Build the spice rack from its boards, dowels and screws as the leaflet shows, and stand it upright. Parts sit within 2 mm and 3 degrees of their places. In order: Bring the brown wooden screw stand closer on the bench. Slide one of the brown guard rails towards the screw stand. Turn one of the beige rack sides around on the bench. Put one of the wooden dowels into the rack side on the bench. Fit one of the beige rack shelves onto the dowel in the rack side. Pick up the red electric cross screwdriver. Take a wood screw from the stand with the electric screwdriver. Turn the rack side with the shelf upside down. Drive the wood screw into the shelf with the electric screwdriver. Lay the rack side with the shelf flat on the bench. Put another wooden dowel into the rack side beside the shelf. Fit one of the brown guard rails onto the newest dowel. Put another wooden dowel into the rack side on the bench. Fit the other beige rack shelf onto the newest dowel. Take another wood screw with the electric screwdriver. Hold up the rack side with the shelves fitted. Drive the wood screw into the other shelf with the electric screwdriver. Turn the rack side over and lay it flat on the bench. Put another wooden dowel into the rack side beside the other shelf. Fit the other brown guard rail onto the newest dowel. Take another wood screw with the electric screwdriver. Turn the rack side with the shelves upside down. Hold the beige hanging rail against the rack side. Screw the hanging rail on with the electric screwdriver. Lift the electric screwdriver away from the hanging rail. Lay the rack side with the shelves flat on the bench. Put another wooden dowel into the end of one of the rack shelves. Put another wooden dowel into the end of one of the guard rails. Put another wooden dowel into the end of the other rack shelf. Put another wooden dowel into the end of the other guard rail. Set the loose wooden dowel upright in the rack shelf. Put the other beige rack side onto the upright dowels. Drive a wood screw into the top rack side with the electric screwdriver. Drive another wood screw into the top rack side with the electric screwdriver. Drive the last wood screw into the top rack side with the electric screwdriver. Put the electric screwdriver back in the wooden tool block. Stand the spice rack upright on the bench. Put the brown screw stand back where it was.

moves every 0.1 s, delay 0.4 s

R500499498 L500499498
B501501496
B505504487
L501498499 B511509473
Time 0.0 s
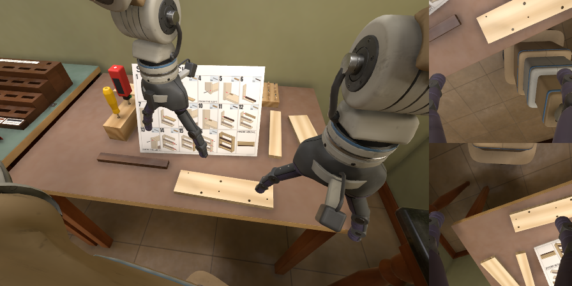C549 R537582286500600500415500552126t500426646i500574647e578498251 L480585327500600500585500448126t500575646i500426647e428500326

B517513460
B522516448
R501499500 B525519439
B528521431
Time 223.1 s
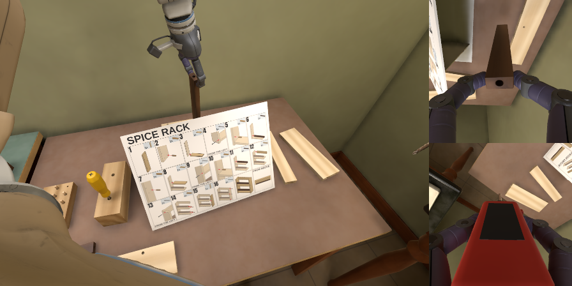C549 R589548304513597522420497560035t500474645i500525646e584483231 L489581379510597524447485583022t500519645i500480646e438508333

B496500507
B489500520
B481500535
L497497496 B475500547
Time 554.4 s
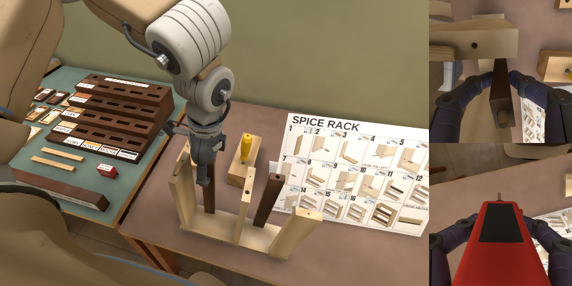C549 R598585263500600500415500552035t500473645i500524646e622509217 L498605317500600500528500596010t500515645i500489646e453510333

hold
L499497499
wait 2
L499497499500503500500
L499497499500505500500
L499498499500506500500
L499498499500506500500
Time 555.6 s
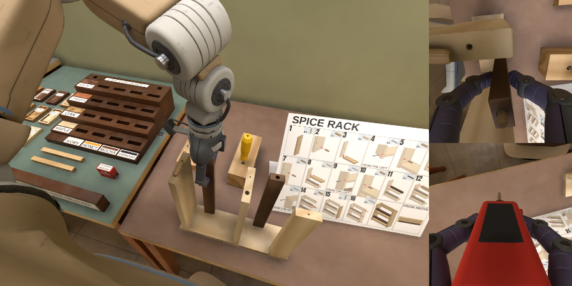C549 R598585263500600500415500552035t500473645i500524646e622509217 L498604317500600500535500594009t500515645i500489646e453510333

Lt500493498i500510496
Lt500501500i500499500
Lt500503500i500497500
L499498499t500504500i500495500
Lt500508500i500489500
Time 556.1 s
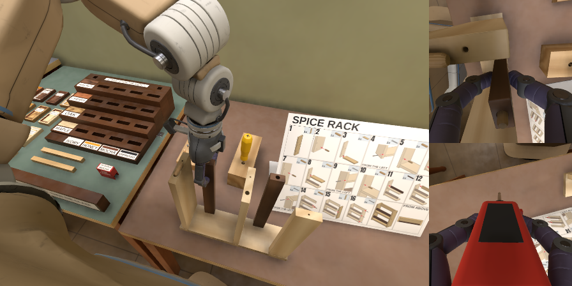C549 R598585263500600500415500552035t500473645i500524646e622509217 L498604317501600500537500593010t500515645i500489646e452510333

Lt500508500i500491500
Lt500503500
Lt500499500
hold
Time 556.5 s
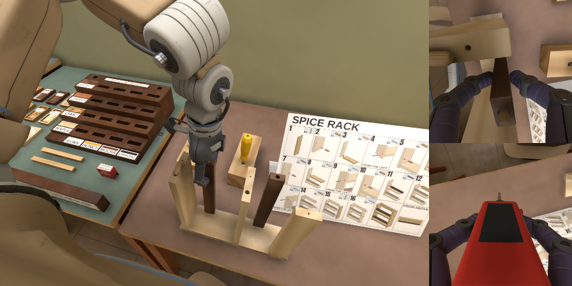C549 R598585263500600500415500552035t500473645i500524646e622509217 L498604317501600500537500593018t500520646i500485646e452509333

hold
hold
hold
hold
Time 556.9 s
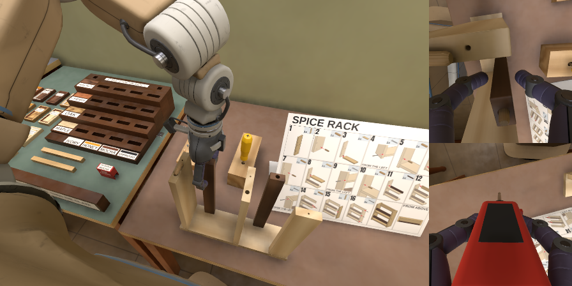C549 R598585263500600500415500552035t500473645i500524646e622509217 L498604317501600500537500593030t500524646i500477646e452510333

L499500499
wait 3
L498487499t500496500i500504500e498489494
L498473499e493481490
L499460500t500495500
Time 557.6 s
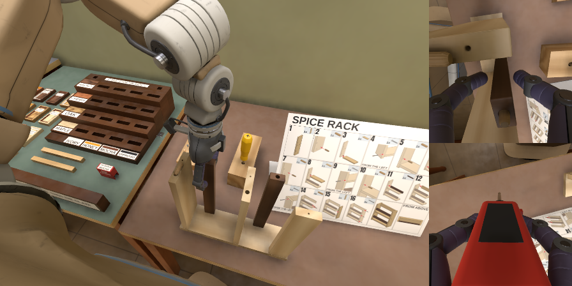C549 R598585263500600500415500552035t500473645i500524646e622509217 L498604317500600500537500593029t500523646i500477646e452510333

L499453500t500499500i500500501
L499455499t500493498i500509497
L499463500t500499500i500502500
L498478503500497501500t500491497i500513495
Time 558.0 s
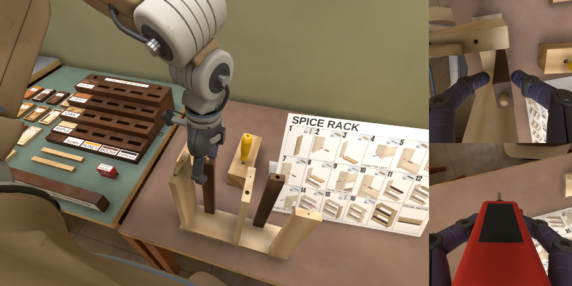C549 R598585263500600500415500552035t500473645i500524646e622509217 L498595317501600500537500593022t500519646i500481646e449503330

L496489508500492501500t500502501i500498501
L492496516500485500500i500498502
L488499523500479500500i500494503e490503502
L486500527500475500500e490499499
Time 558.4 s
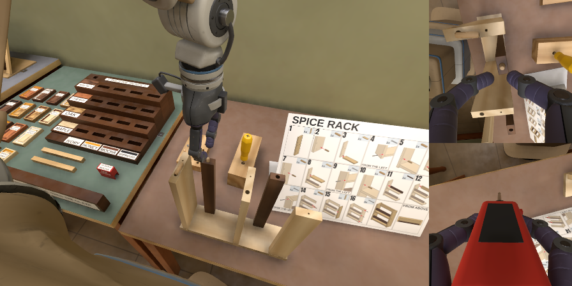C549 R598585263500600500415500552035t500473645i500524646e622509217 L498580318501600500535500593013t500515645i500485645e444496325

L485499529501473500500e491498498
L486498529501473500500
L486499530501473500500
L486499530501473500500
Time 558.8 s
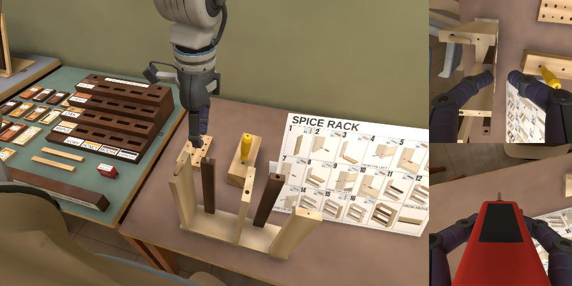C549 R598585263500600500415500552035t500473645i500524646e622509217 L494579327500600499508501600017t500517646i500484647e440496325

L485501530500472501500
L485510529500473501500
L486522528501474500500
L488537525501476500500
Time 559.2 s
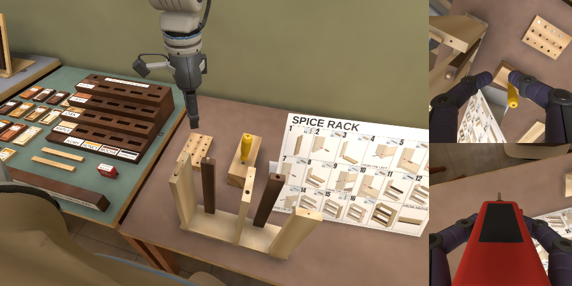C549 R598585263500600500415500552035t500473645i500524646e623509217 L488579340501600500468500595017t500517646i500483647e436498326

L489548522501479500500
L489555521501480500500
L491555520501481500500
L491555519501481500500
